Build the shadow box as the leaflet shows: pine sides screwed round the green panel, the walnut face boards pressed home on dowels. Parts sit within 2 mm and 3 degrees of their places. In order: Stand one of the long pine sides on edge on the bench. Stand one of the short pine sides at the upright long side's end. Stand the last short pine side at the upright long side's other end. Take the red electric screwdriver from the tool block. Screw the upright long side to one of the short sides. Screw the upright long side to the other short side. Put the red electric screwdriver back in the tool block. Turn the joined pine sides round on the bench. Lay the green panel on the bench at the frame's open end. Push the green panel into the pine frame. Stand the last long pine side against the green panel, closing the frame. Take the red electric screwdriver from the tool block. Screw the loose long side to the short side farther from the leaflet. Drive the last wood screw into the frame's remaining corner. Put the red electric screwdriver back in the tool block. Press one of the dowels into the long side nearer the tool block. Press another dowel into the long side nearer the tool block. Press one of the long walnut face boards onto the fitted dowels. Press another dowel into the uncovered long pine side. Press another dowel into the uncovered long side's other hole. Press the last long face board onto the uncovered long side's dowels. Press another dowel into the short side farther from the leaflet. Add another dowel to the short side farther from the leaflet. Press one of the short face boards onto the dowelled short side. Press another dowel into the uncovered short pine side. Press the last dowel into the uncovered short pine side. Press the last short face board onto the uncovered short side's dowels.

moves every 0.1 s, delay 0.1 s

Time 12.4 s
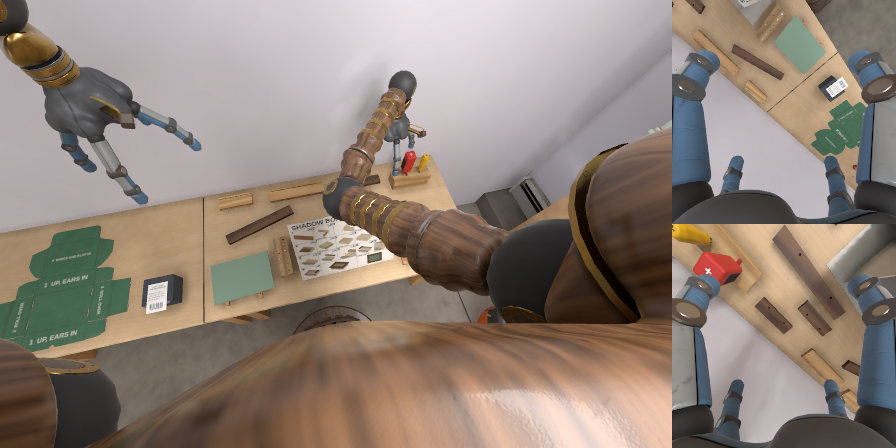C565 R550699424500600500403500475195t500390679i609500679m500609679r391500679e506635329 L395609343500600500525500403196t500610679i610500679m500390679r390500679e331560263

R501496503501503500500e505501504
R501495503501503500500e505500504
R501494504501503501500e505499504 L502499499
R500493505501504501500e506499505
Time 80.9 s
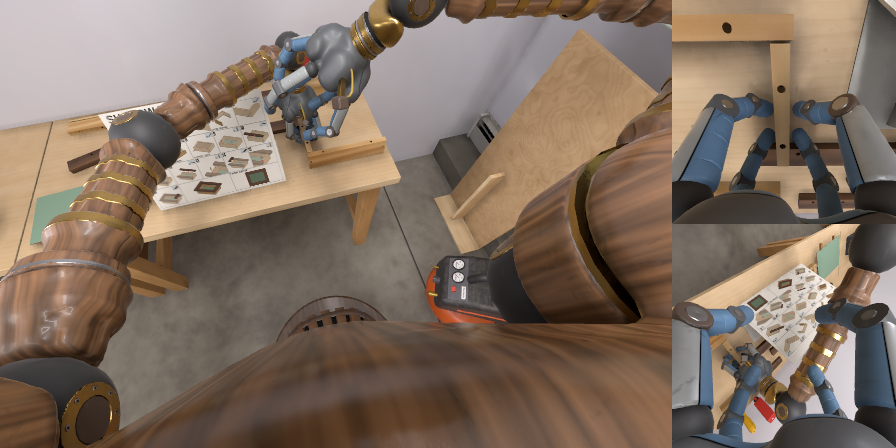C565 R479595364429571506457450575108t500436679i565500679m500564679r436500679e630540341 L471672419500600499449499414041t500530678i532500679m500470679r470501679e411591335

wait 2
Lt500498500i497500500m500502500r503500500
Lt500496500i495500500m500504500r505500500
Li494500500m500504501r505500500
Lt500496500i494500499m500505500r506500499
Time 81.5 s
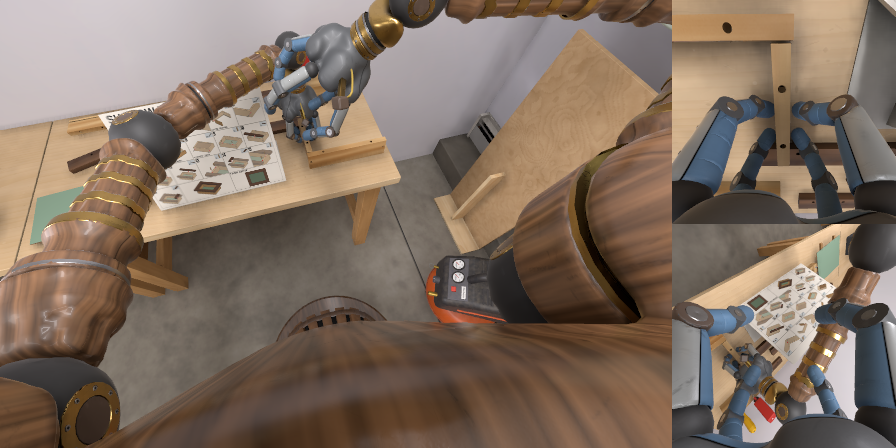C565 R479595364429571506457450575108t500436679i565500679m500564679r436500679e630540341 L471672419500600499449499414035t500527678i527500679m500473679r474500679e411591335

Lt500496501i494500500m500505500r506500500
Lt500496501i499500500m500506500r501500500
Lt500498499i495501498m500505498r504499498
Lt500494495i488501493m499511493r511499493
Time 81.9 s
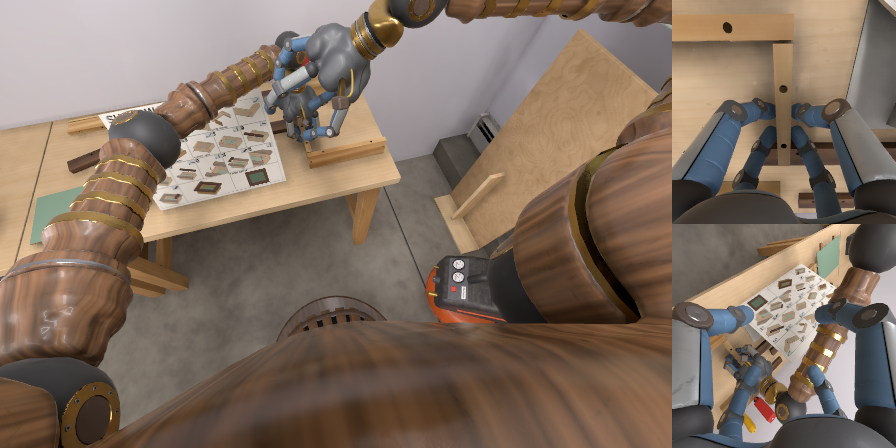C565 R479595364429571507457450575108t500436679i565500679m500564679r436500679e630540341 L471671419500600499449499414028t500524680i524499680m501476680r476501679e411591335

Lt500489493i481501489m499517489r518499490
Lt500488493i481502489m498517490r518499490
Li484504491m497514492r516497491
Li485505492r515495492
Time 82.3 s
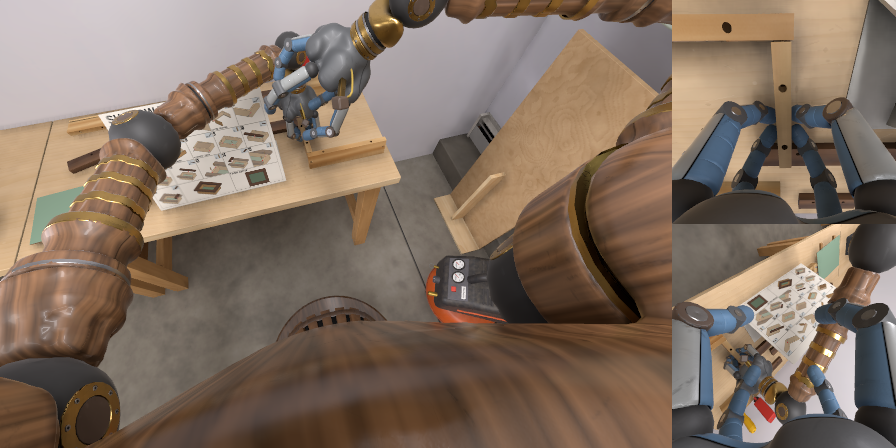C565 R479595364429571506457450575108t500436679i565500679m500564679r436500679e630540341 L471672419500600499449499414023t500522677i520497677m502480677r480503677e411591335

Li485506493m496513494r514494493
Li485507492m495513493
hold
hold
L499497499i485508492r514493493
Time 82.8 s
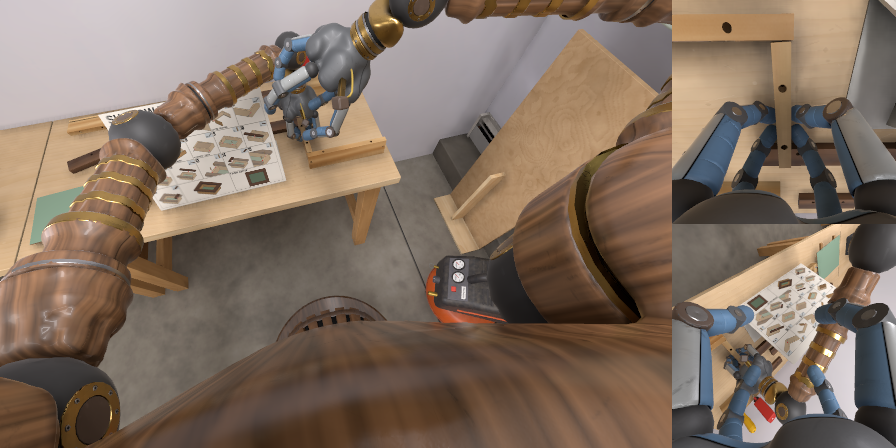C565 R479595364429571506457450575108t500436679i565500679m500564679r436500679e630540341 L471672419500600499449499414023t500522677i520497677m502480677r480503677e411591335

hold
L500498498500501499500i485510492m494513493r514492492
L500499497
L499499497500501500500
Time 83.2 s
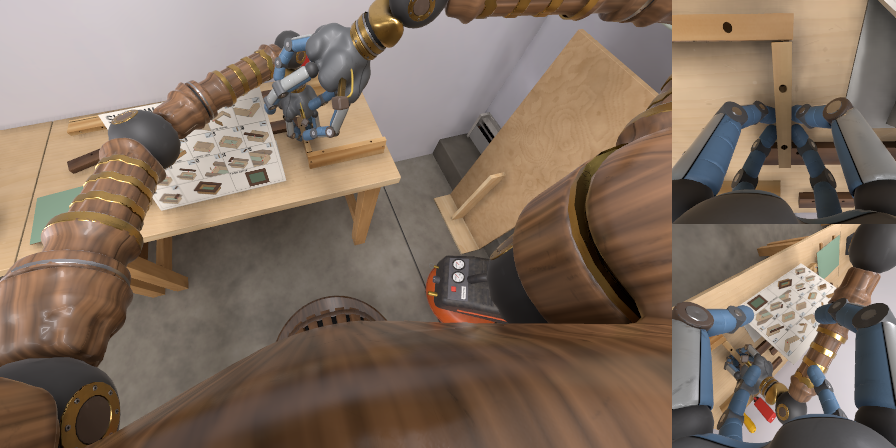C565 R479595364429570506457450575108t500436679i565500679m500564679r436500679e630540341 L471671419501600499448499414023t500522677i520497677m502480677r480503677e410592335

L499500498
Li485511491m493513493r514491492
hold
hold
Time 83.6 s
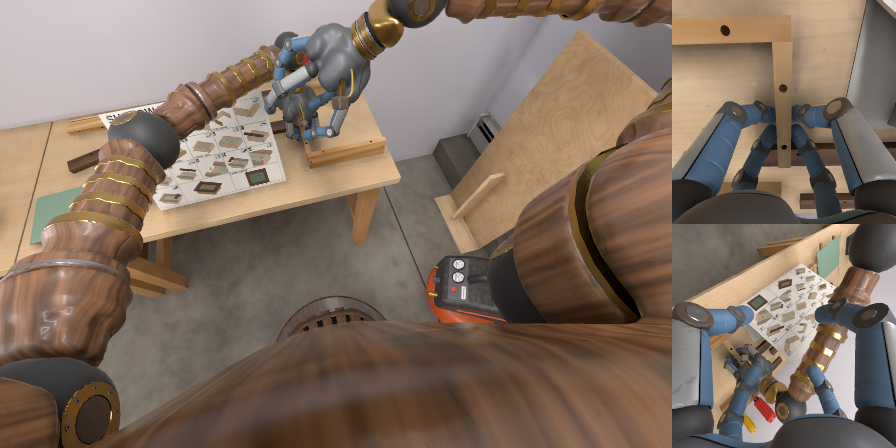C565 R479595364429571506457450575108t500436679i565500679m500564679r436500679e630540341 L471672419501600499448499415023t500522677i520498677m502480677r480503677e410592335

Lt500495497i492504496m496507497r507496496
Lt500499500i500500501m500501500r501500500
Lt500501500i501500500m500499500r499500500
Lt500502500i501501500m500498500r499499500
Lt500502499i502501499m499498499r498499499
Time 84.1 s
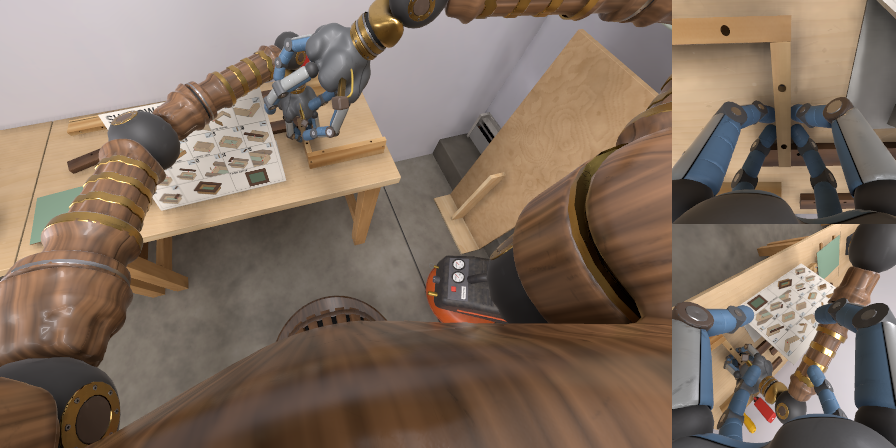C565 R479595364429571506457450575108t500436679i565500679m500564679r436500679e630540341 L471672419501600499448499415026t500523678i522496678m503478678r479504677e410592335

Lt500502500i503501500m499497500r497499500
Lt500503500i504501500m499497500r496499500
hold
Li503501500m499497500r497499500
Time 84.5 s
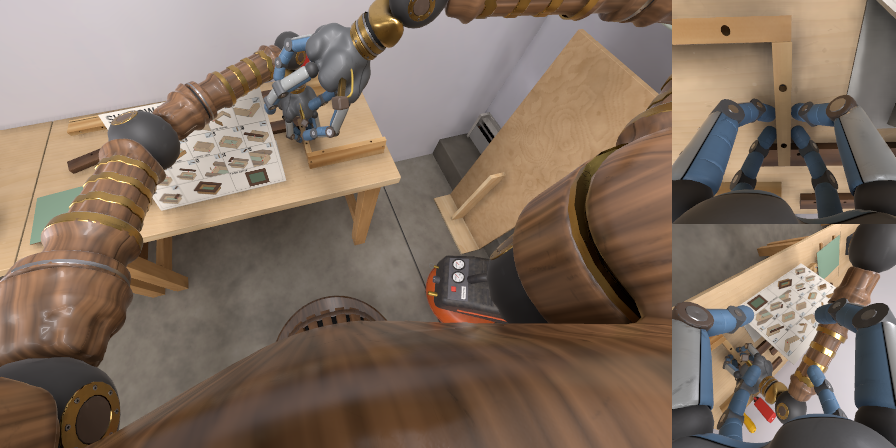C565 R479595364429570506457450575108t500436679i565500679m500564679r436500679e630540341 L471672419501600499448499415032t500526677i525497678m502475677r476503677e410592335

Lt500502501i503502501m499497501r496498501
Li503502501m499497501
Lm499497501r497499501
Lt500501501m499498501r498499501
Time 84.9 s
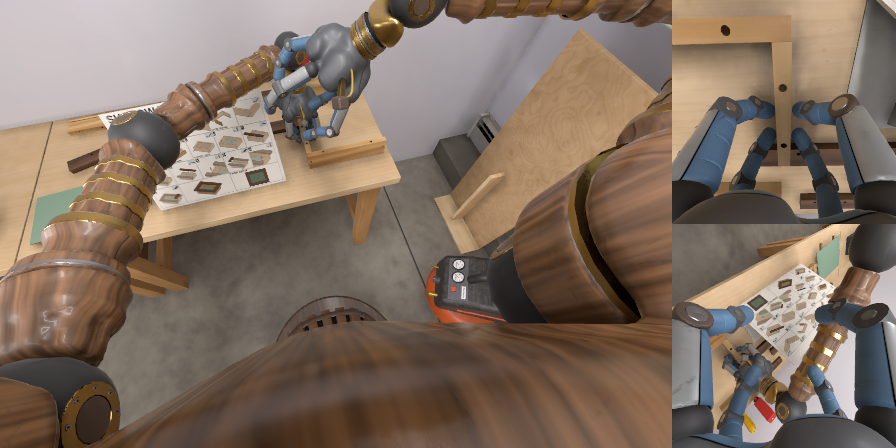C565 R479595364429571506457450575108t500436679i565500679m500564679r436500679e630540341 L471672419501600499448499415037t500529678i528499678m501472678r472501678e410592335

hold
hold
L500493498t500503500i504501500m500497500r497500500
L500485498
L499475499
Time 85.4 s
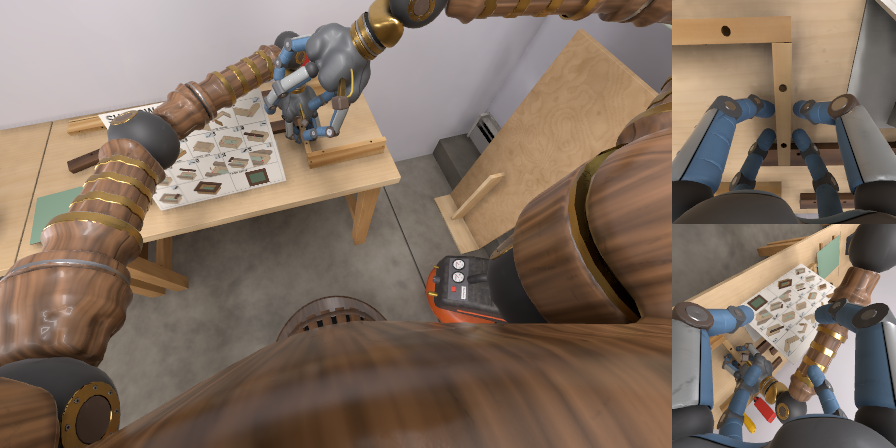C565 R479595364429571506457450575108t500436679i565500679m500564679r436500679e630540341 L471671419501600499448499415042t500531679i530500679m500470679r469500679e410591335

L499466500i501500500e500483504
L499458499e499478505
L499458499e501480505
L499474499e503489503
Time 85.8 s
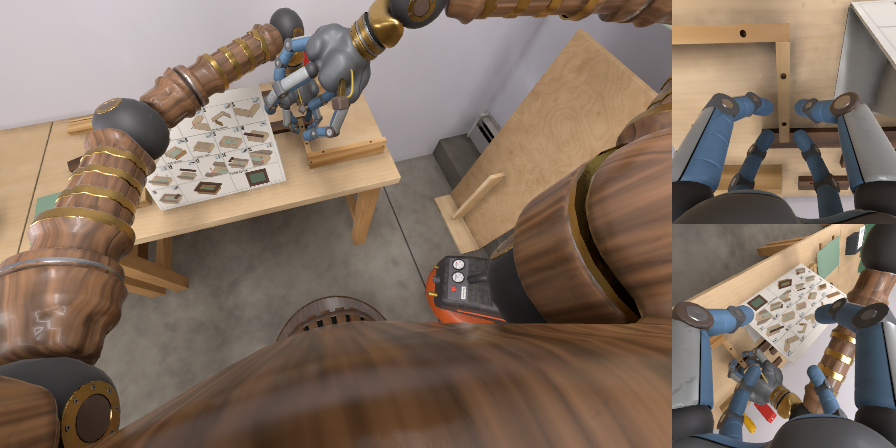C565 R479595364429570506457450575108t500436679i565500679m500564679r436500679e630540341 L471655419501600499448500415046t500533679i533500679m500467679r467500679e407582336

L499491499e505495503
L499499499
hold
hold
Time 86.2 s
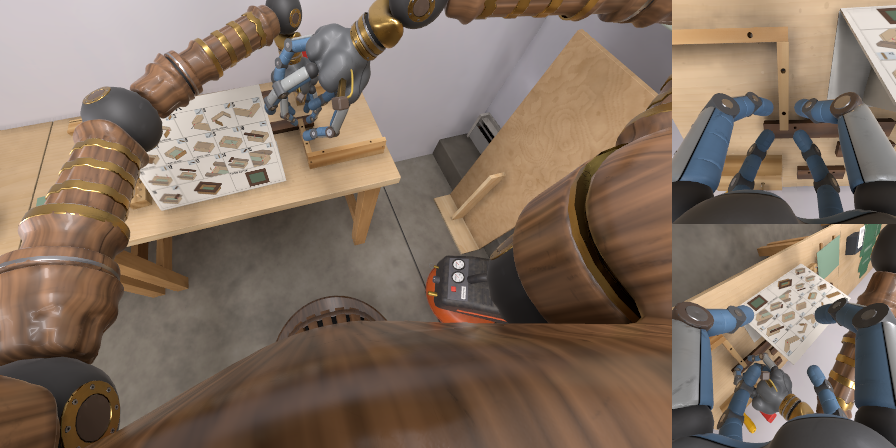C565 R479595364429570506457450575108t500436679i565500679m500564679r436500679e630540341 L471650419501600499448499415046t500533679i533500679m500467679r467500679e407581337

hold
L499485498
L499470499
L499457499
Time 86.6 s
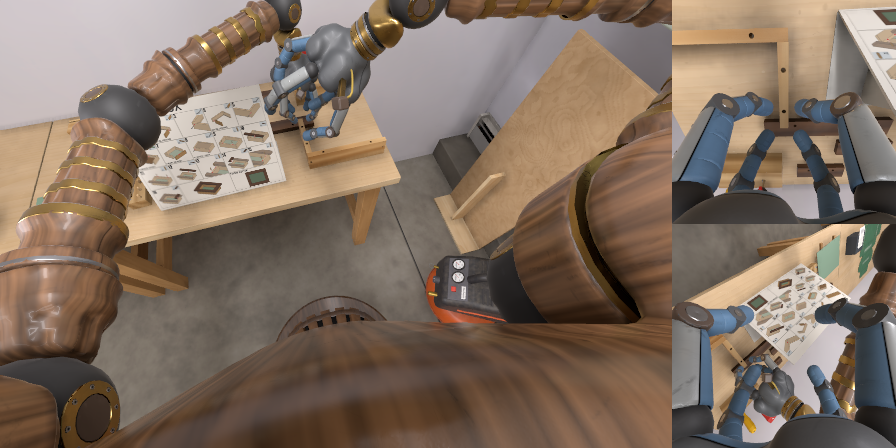C565 R479595364429570506457450575108t500436679i565500679m500564679r436500679e630540341 L471644419501600499448499415046t500533679i533500679m500467679r467500679e407578337

L500450498e503474504
L500445498e505470505
L499445498e506471504
L499446499e509472504
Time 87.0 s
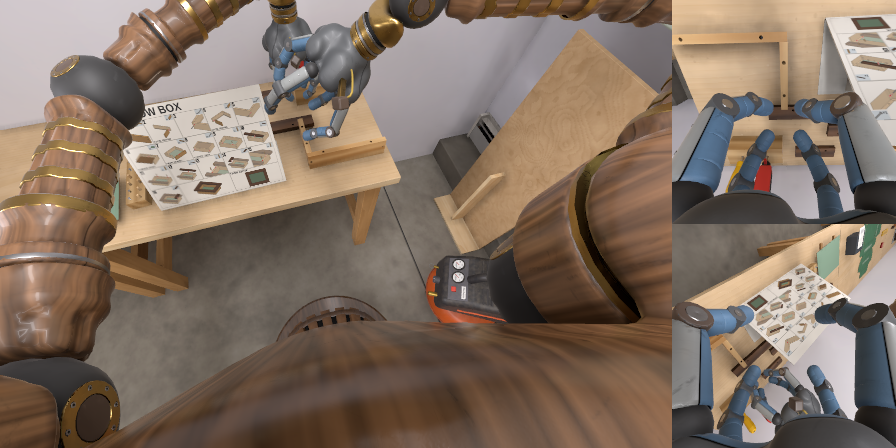C565 R479595364429570506457450575108t500436679i565500679m500564679r436500679e630540341 L471621419501600499448500415046t500533679i533500679m500467679r467500679e407566338

L499448499e510472503
L500455499e510475502
L500465498
L499481498
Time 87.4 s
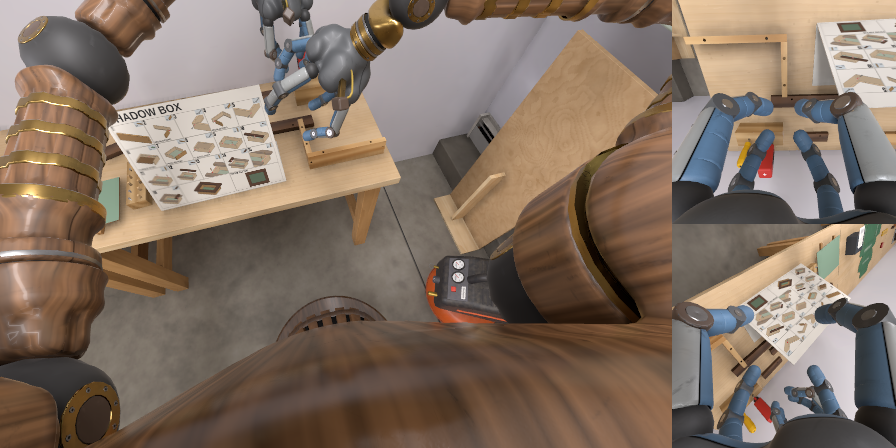C565 R479595364429570506457450575108t500436679i565500679m500564679r436500679e630541341 L471602419501600499448499415046t500533679i533500679m500467679r467500679e409556339

hold
hold
hold
L499499498
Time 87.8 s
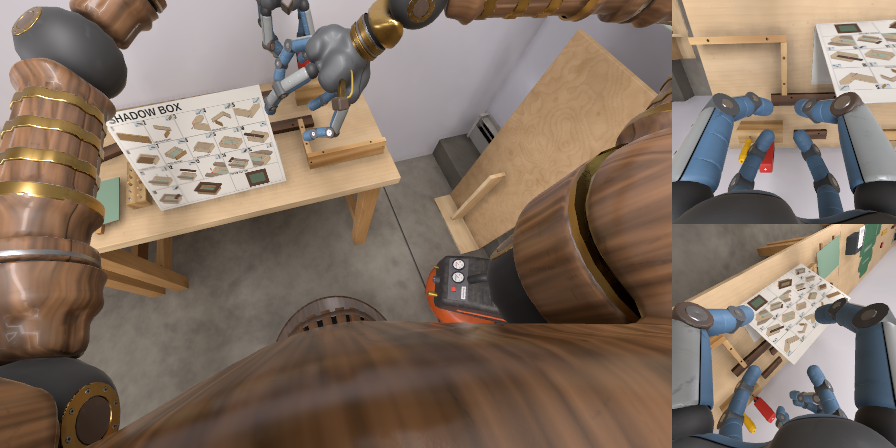C565 R479595364429571506457450575108t500436679i565500679m500564679r436500679e630540341 L471601419501600499448499415046t500533679i533500679m500467679r467500679e409555339

B500502500
B503507498
B506515496
B509524494
B512531492
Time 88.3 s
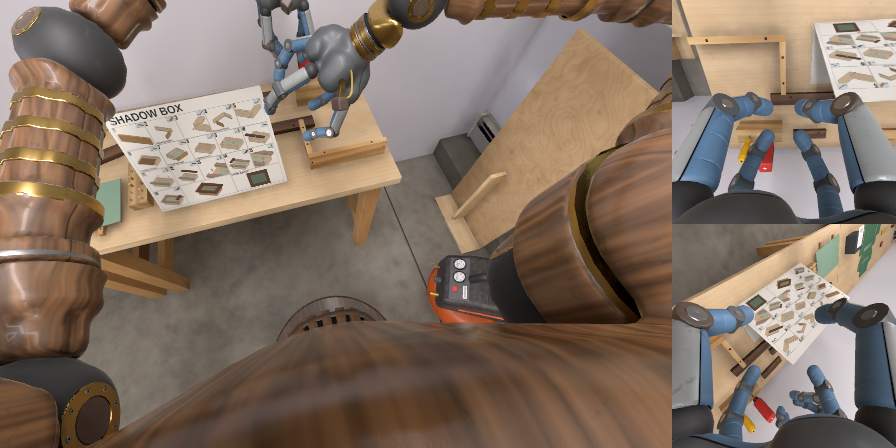C565 R478595364429570507457450575108t500436679i565500679m500564679r436500679e629540341 L471600419500600499448499415046t500533679i533500679m500467679r467500679e408555339

B515538490
B518544488
B520550487
B521554486
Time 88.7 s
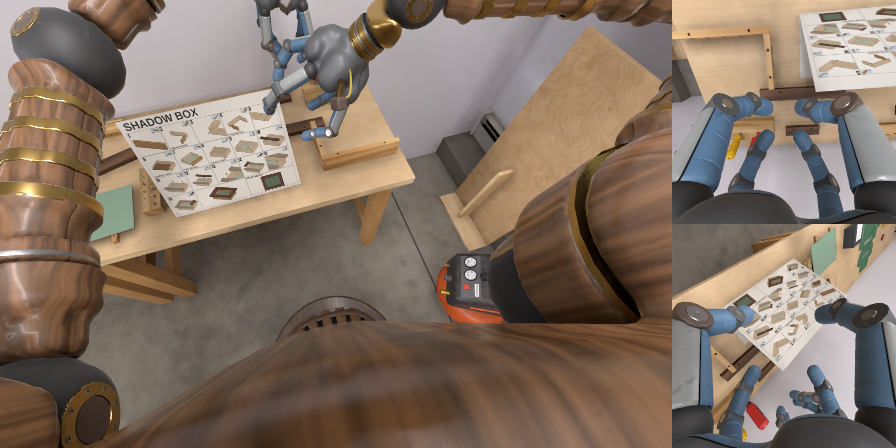C565 R478595364429570507457450575108t500436679i565500679m500564679r436500679e627540341 L471601419501600499448499415046t500533679i533500679m500467679r467500679e406555340

B523558485
B524561484
B525563483
B526564483
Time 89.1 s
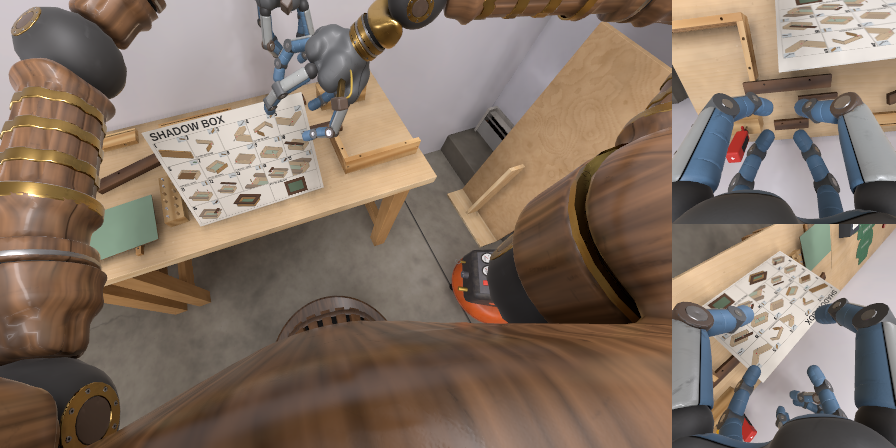C565 R478595364429570507457450575108t500436679i565500679m500564679r436500679e627540341 L471601419501600499448499415046t500533679i533500679m500467679r467500679e406555340

B526564483
B525562483
B524560484
B523558485
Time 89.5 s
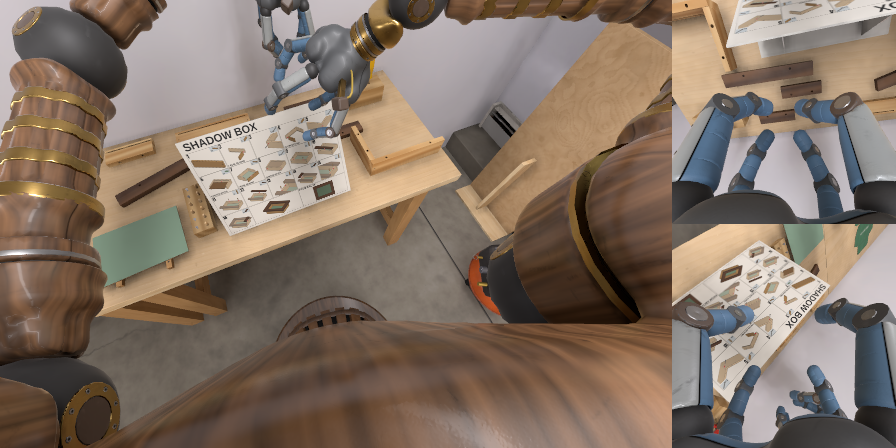C565 R479595364429571507457450575108t500436679i565500679m500564679r436500679e628541340 L471601419501600499448499415046t500533679i533500679m500467679r467500679e407555340

B522554486
B520549487
B517544489
B514537490
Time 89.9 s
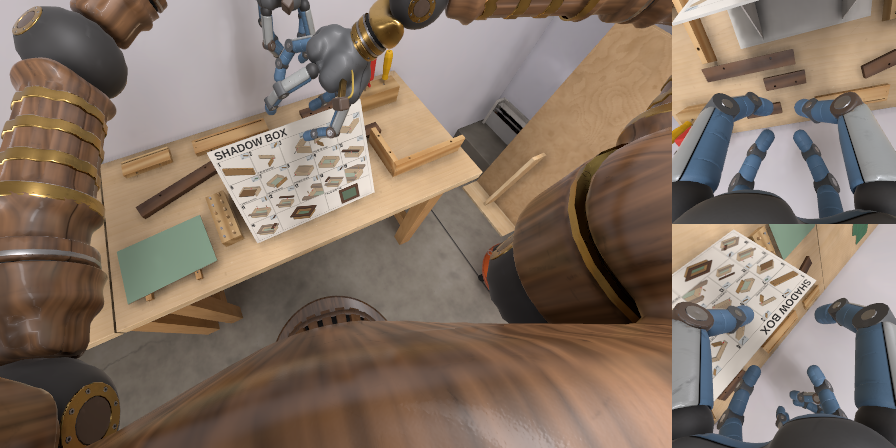C565 R479595364429571507457450575108t500436679i565500679m500564679r436500679e631541341 L472601419501600499448499415046t500533679i533500679m500467679r467500679e410555339

B512530492
B509523494
B506515496
B503507498
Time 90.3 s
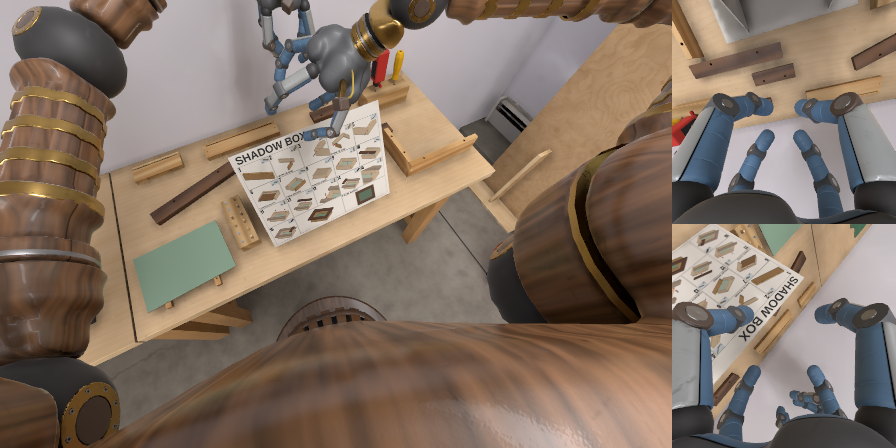C565 R479595364430571507457450575108t500436679i565500679m500564679r436500679e631540340 L472601419501600499448499415046t500533679i533500679m500467679r467500679e410555339

hold
hold
hold
hold
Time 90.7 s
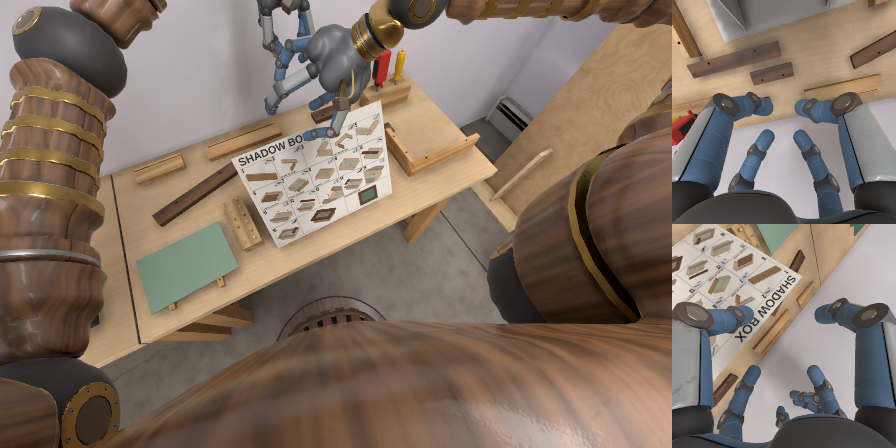C565 R479595364429570507457450575108t500436679i565500679m500564679r436500679e630541341 L471601419501600499448499415046t500533679i533500679m500467679r467500679e409555339

hold
hold
hold
hold
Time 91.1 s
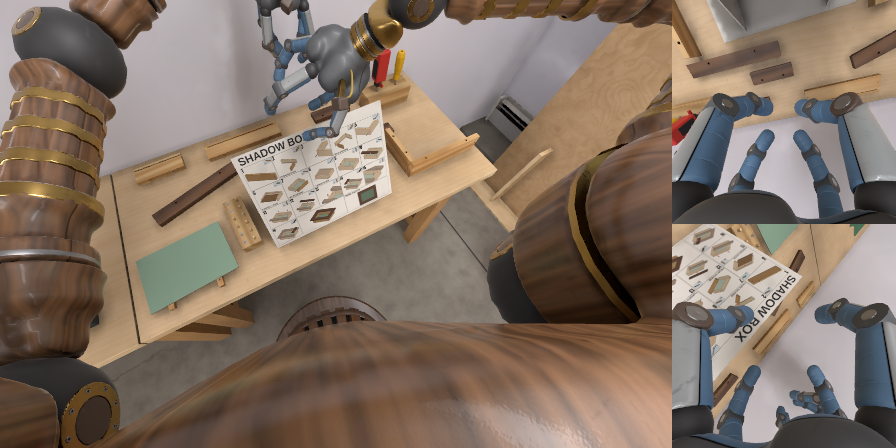C565 R478595364429571506457450575108t500436679i565500679m500564679r436500679e630540341 L471601419501600499448499415046t500533679i533500679m500467679r467500679e409555339

L487504495500504500500t500501500i501500500m500499500r499500500
L473509492501508500500t500507500i507500500m500493500r493500500e477507494
L459514489501512500500t500512500i512500500m500488500r488500500e463500488
L452517487501514500500t500516500i516500500m500484500r484500500e459500485
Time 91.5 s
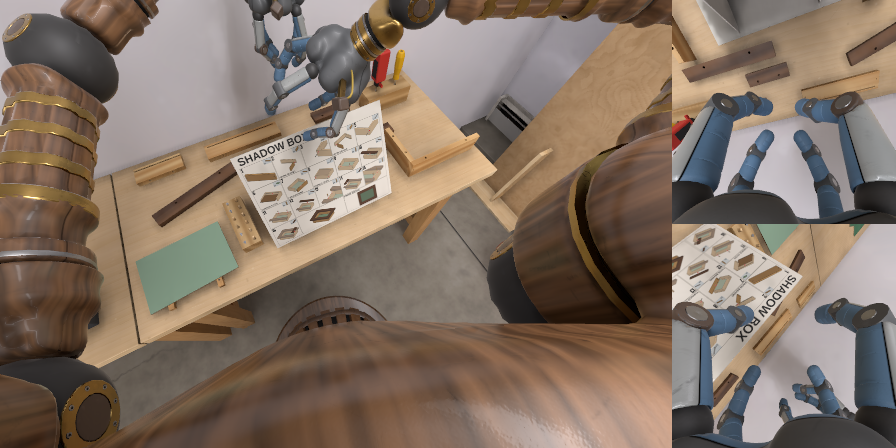C565 R478595364429570506457450575108t500436679i565500679m500564679r436500679e630540341 L465603418500600499443499418050t500535679i535500679m500466679r466500679e403557337

L450518486500515500500t500517500i517500500m500482500r482500500e461507483
L451519486500515500500t500517500i518500500m500482500r482500500
L452517487501515501500t500517500i518500500m500482500r482500500
L452518487500515501500t500517500i518500500m500482500r482500500
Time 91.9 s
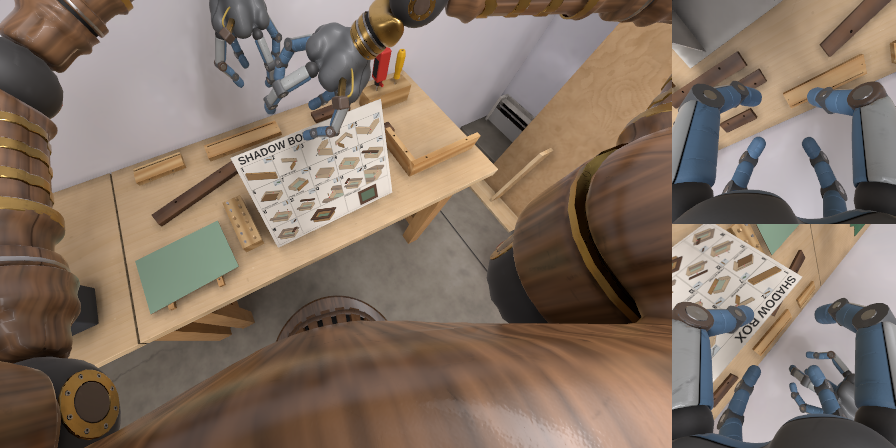C565 R479594364429571507457450575108t500436679i565500679m500564679r436500679e631540341 L442611412500600501424500435098t500559679i558500679m500442679r442500679e380560327

L451519486500515501500t500517500i518500500m500482500r482500500e468511478
L450518486500515501500t500512500i514500500m500486500r486500500e470509478
L450518486500515501500e472512477
L451519487501515500500e474512478
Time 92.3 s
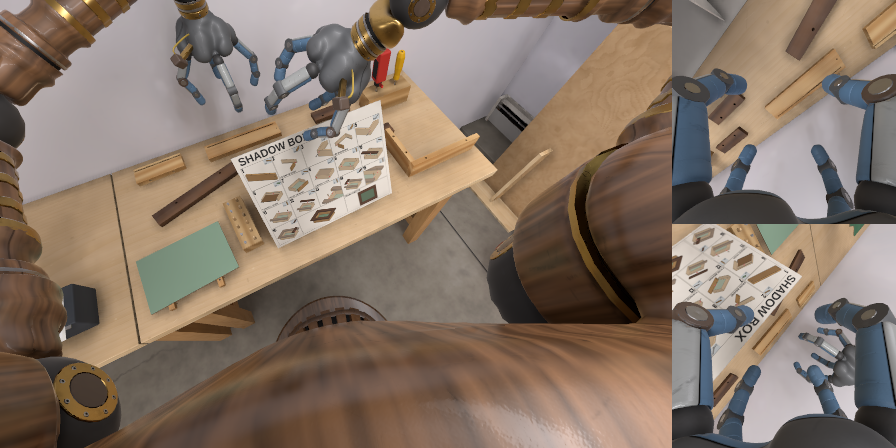C565 R479595364429570507457450575108t500436679i565500679m500564679r436500679e631541341 L423620408499600501412499452135t500577679i576500679m500424679r424500679e369564319

L452518487501515501500e475510476
L451518486500515501500e477509476
L452518487500515501500e479508476
L452519487501515501500e481511477
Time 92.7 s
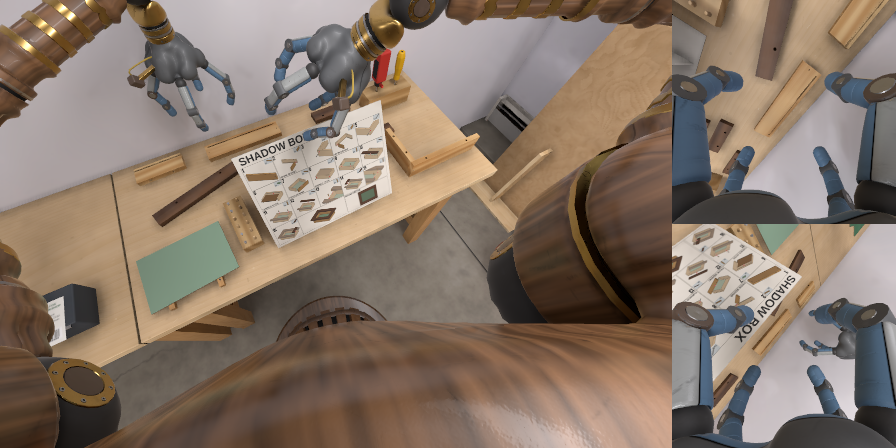C565 R479595364429571506457450575108t500436679i565500679m500564679r436500679e631541341 L399629402499600503403499477140t500579679i579500679m500420679r420500679e354570304

L452518487501515501500e482511476
L451518486500514502500e484508477
L451518487501514502500e485508477
L452518487501515501500e487509479
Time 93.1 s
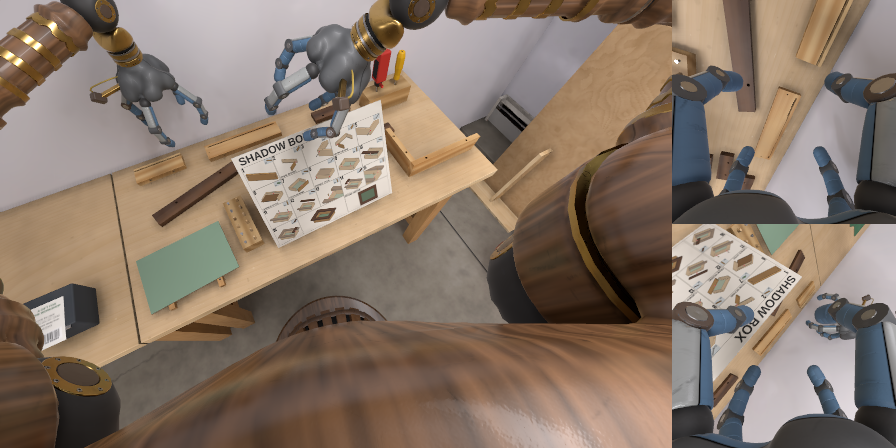C565 R479595364429571507457450575108t500436679i565500679m500564679r436500679e631541341 L380637397498600504400498498140t500579679i579500679m500420679r420500679e348573296

L453520487500515501500
L455523487501514502500
L462531489501512502500
L470537491501509501500
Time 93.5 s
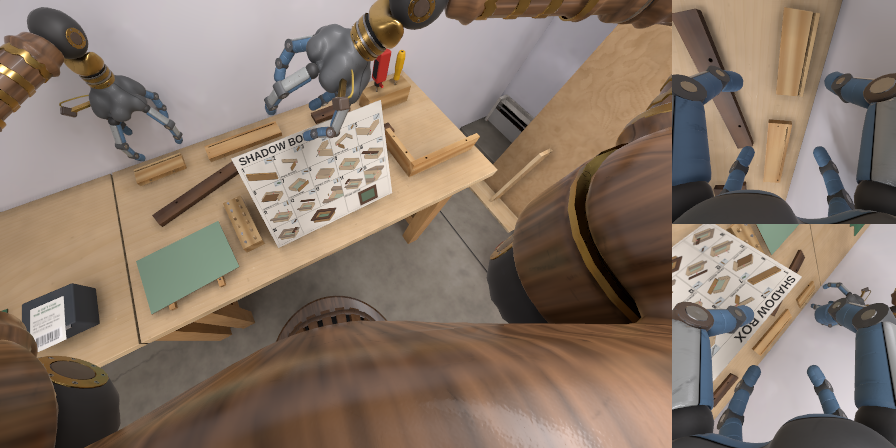C565 R479595364429571507457450575108t500436679i565500679m500564679r436500679e631541341 L357648392497600506403496523140t500579679i580500679m500420679r420500679e341579284

L483537495500505501500
L494531498
L501517500
L502504499
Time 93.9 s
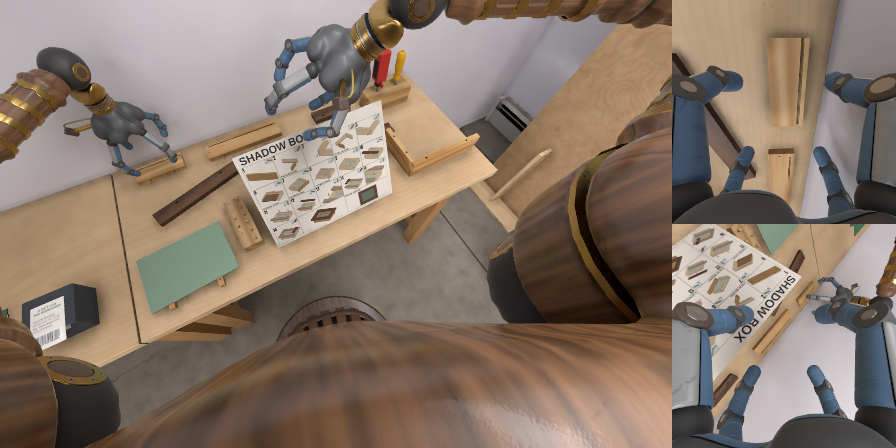C565 R479595364430571507457450575108t500436679i565500679m500564679r436500679e631541341 L350663390497600505405496529140t500579679i580500679m500420679r420500679e342587282

hold
hold
hold
hold
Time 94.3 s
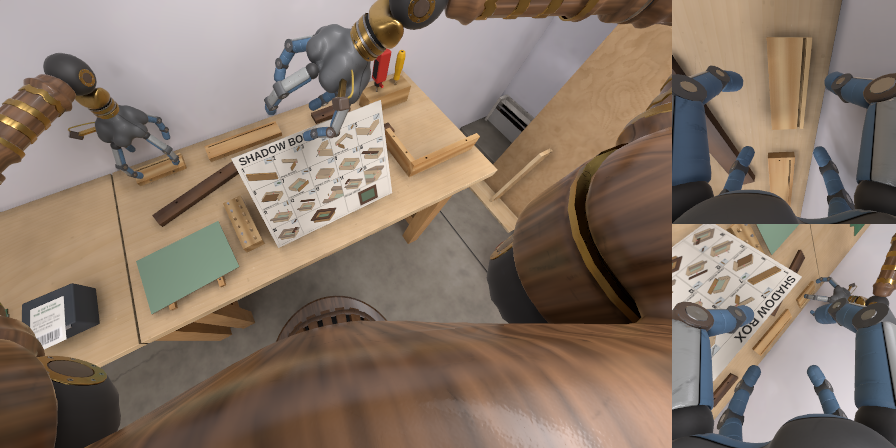C565 R479595364429571507457450575108t500436679i565500679m500564679r436500679e631541341 L350664390497600506404495529140t500579679i580500679m500420679r420500679e342587282

L501499500
L502499500
hold
hold
hold
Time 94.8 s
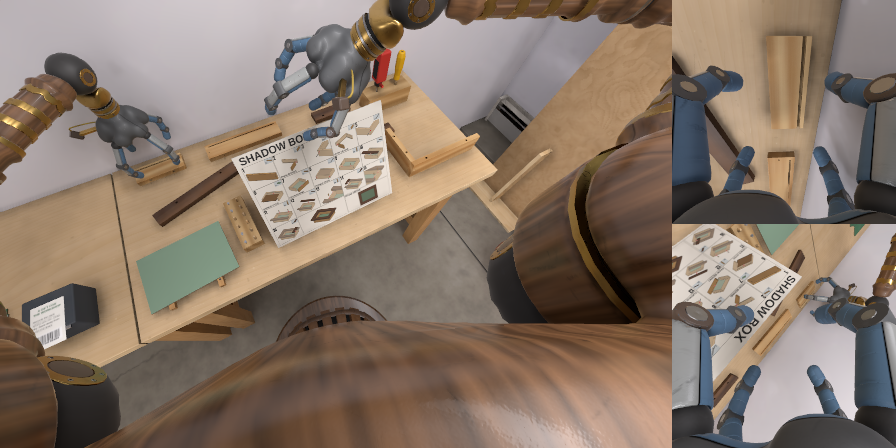C565 R479595364429571507457450575108t500436679i565500679m500564679r436500679e631541341 L351664391497600506404495529140t500579679i580500679m500420679r420500679e342587282

L501508500
L501517500
L502523500
L502525500
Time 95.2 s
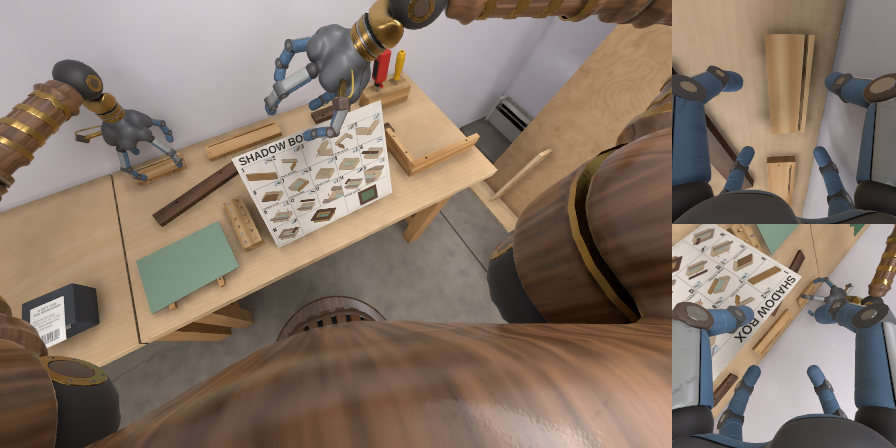C565 R479595364429571507457450575108t500436679i565500679m500564679r436500679e631541341 L351670391497600505404496529140t500579679i580500679m500420679r420500679e343590283

L501524499
L501520499e505509503
L501515499501501500500e504506503
L500511499
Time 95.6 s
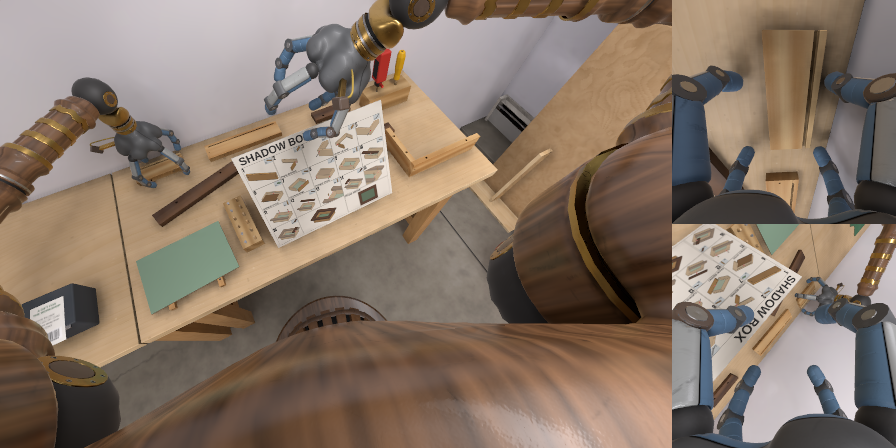C565 R479595364429571507457450575108t500436679i565500679m500564679r436500679e631541341 L351679391497600505404496529140t500579679i580500679m500420679r420500679e345594283

L500506499
hold
hold
Lt500497500i497500500m500503500r503500500
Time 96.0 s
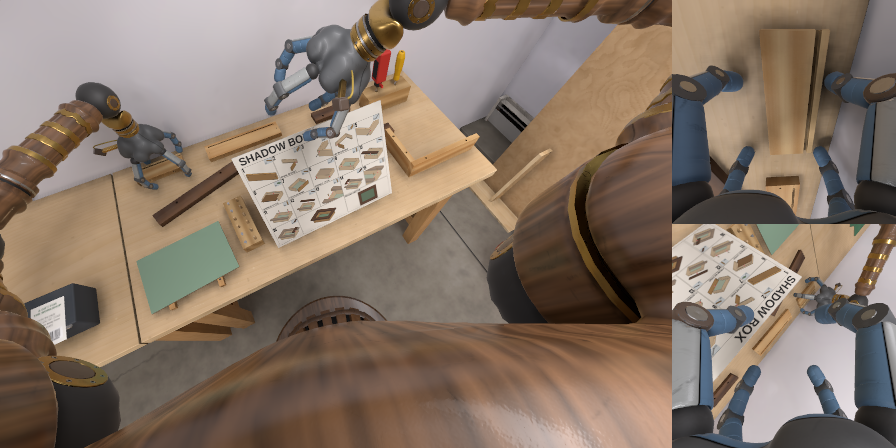C565 R479595364429571507457450575108t500436679i565500679m500564679r436500679e631541341 L351681391497600505405496530140t500579679i579500679m500420679r420500679e345595284

Lt500495500i495500500m500505500r505500500
Lr505500500
Li494500500m500505500r505500500
Lt500496499m500505500r505500500
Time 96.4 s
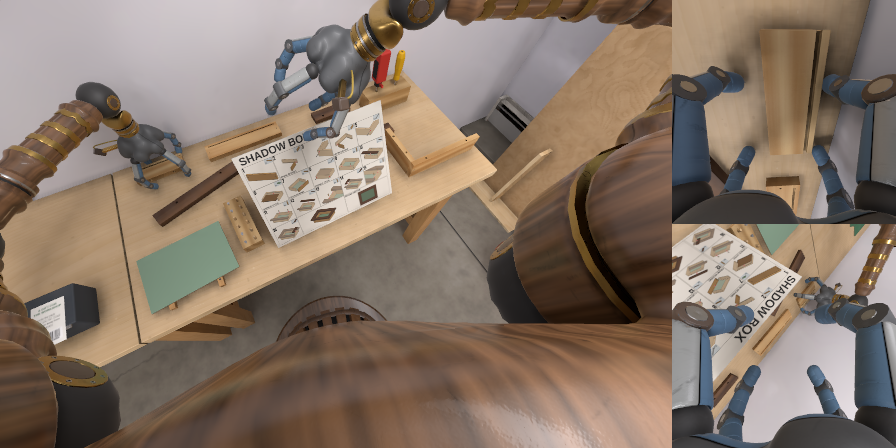C565 R479595364429571507457450575108t500436679i565500679m500564679r436500679e631541341 L351681391497600505405496530133t500575679i577500678m500423678r425500679e345595284

Li494500500m500506500r505500500
Lt500496500i494500501r505500500
Lt500495500m500506500r505500500
Li494500500r505500500
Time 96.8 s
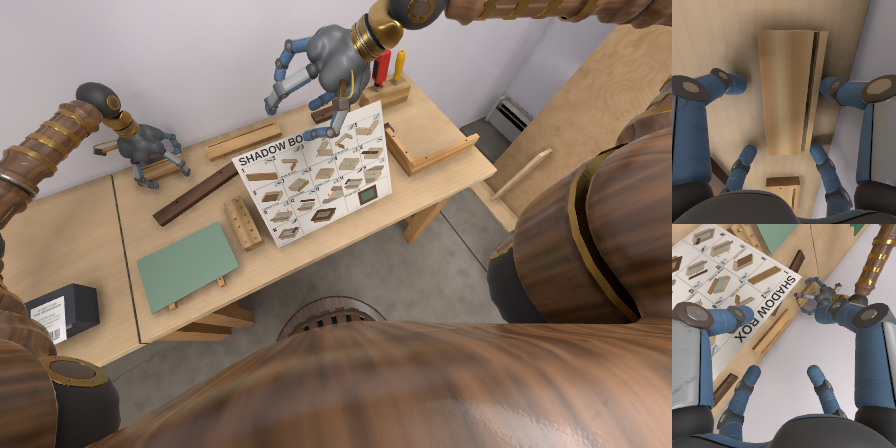C565 R479595364429571507457450575108t500436679i565500679m500564679r436500679e631541341 L351681391497600505405496530123t500570679i574500679m500428678r431500679e345595284

Lt500495500i495500500m500505500r505500500
Lt500495500i495500500m500505500r505500500
Lt500495500i495500500r505500500
Lt500495500m500505500r505500500
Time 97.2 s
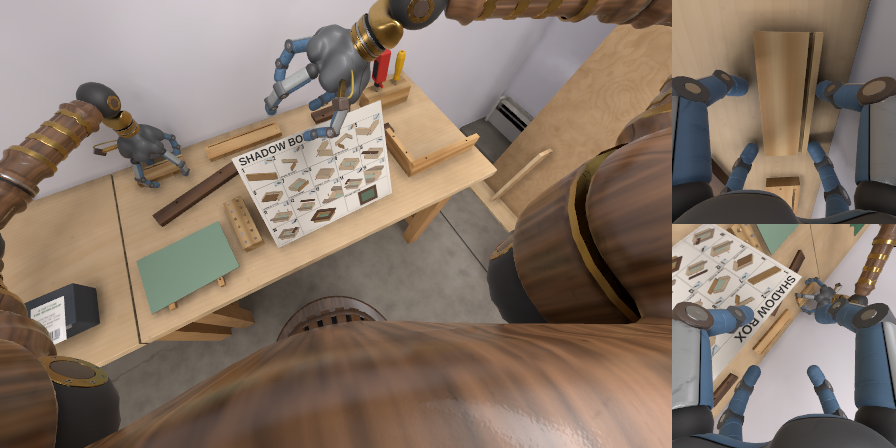C565 R479595364429571507457450575108t500436679i565500679m500564679r436500679e631541341 L351681391497600505405496530114t500565679i572500678m500431678r436500679e345595284

Lt500495500m500505500r505500500
L501501499t500495500i495500501r505500500
Lt500495500m500505501r505500500
Lt500495500m500504501r505500500
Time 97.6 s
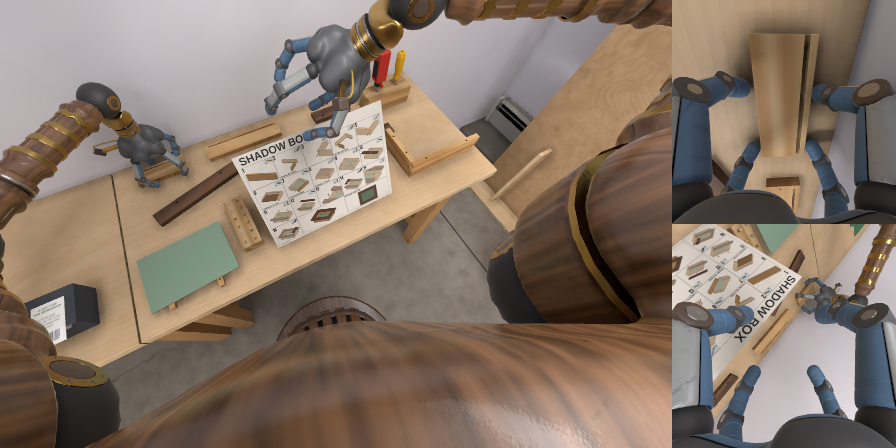C565 R479595364429571507457450575108t500436679i565500679m500564679r436500679e631541341 L351681391497600505405496530104t500559679i569500679m500436678r442500679e345595284

Lt500495500i495500500m500505500r505500500
Lt500495500i495500500r505500500
Lt500495500i495500500m499500500r499500500
Lt500499500i495500500
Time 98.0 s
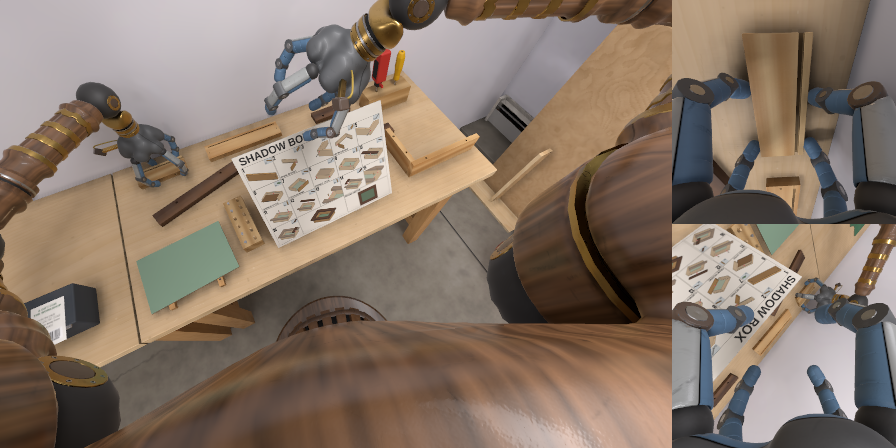C565 R479595364429571507457450575108t500436679i565500679m500564679r436500679e631541341 L351681391497600505405496530096t500553679i567500679m501438679r446501679e345595284

Li499500500m499501500r502499500
Lt500495499i492501499m499509499r510499498
Lt500489497i484501498m500517497r518499496
Lt500486496i479501496m499522495r521499494
Lr518498494
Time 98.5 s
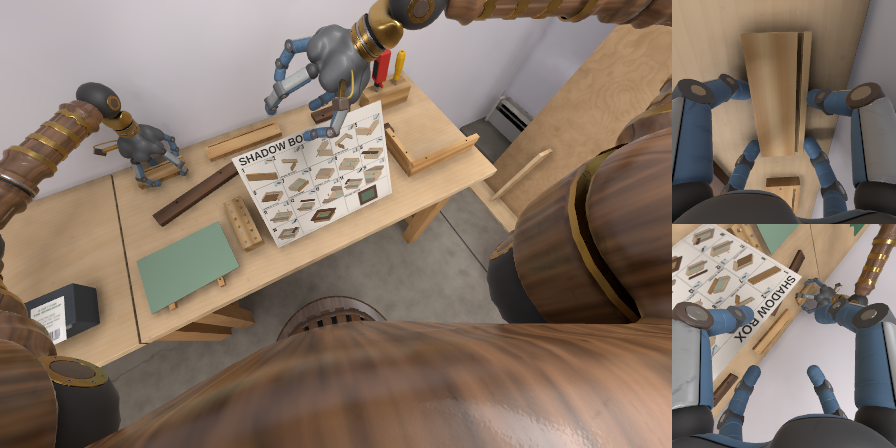C565 R479595364429571507457450575108t500436679i565500679m500564679r436500679e631541341 L351681391497600505405496530091t500550679i564499678m502440678r449501679e345595284

Lm496518496r515496495
Li482504497
Lm495517496r514495496
Li483505497r514494496
hold
hold
Lt500488496i483506497m494517496r515493495
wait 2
R500498501t500506500i494500500m500494500r506500500 L501487499i483508497m493518496r515492495
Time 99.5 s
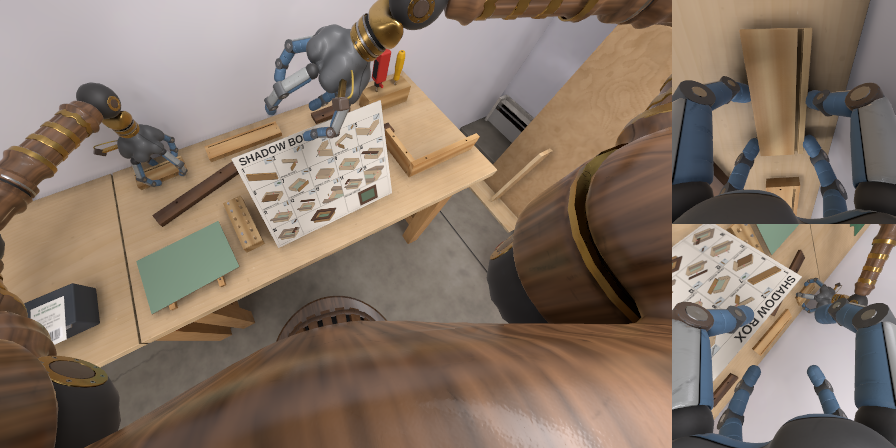C565 R479595364429571507457450575108t500436679i565500679m500564679r436500679e631541341 L351681391497600505405496530088t500549678i562498678m503442678r451503678e345595284

R501497504t500512500i489500500m500489500r511500500 L503472499500499500500
R502495506500500499500t500513500i488500500m500488500r512500500 L509458500499497498500
R502494508t500513500i488500500m500487500r512500500 L518452501498495496500e499480509
R502494508500500499500t500514500i488500500m500487500r512500500 L530457501496493494500e503481515
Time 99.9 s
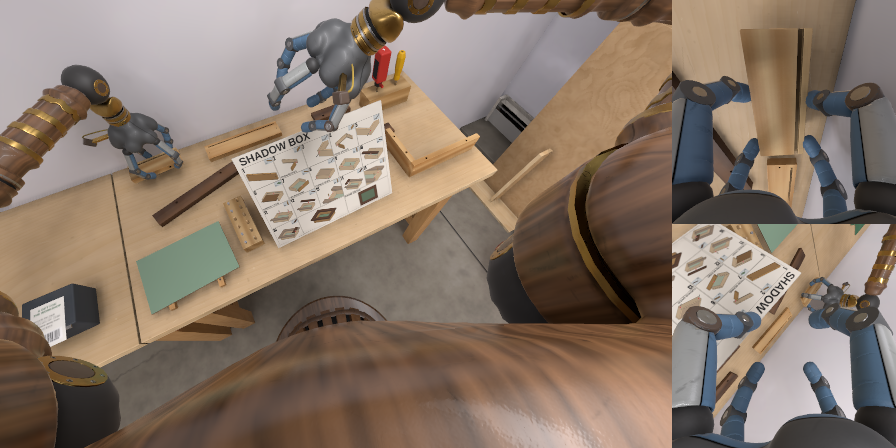C565 R479594367430571506456450575085t500449679i554500679m500553679r447500679e631541341 L354668391499600504404498527088t500549678i562498678m503442678r451503678e344591283

R502495508t500512500i488500500m500487500r512500500 L540464502495491492500i483509496m492518496r515491495e508487521
R501495509i489500500m500494500r511500500 L546471503494489491500e512493524
R501495509500500499500i494500500m500494500r505500500 L547473504493488490500e514496523
R501495508t500502499i498500499m500497499r502500499 L548474503493488489500i483510496m491518496r515490495e515499524
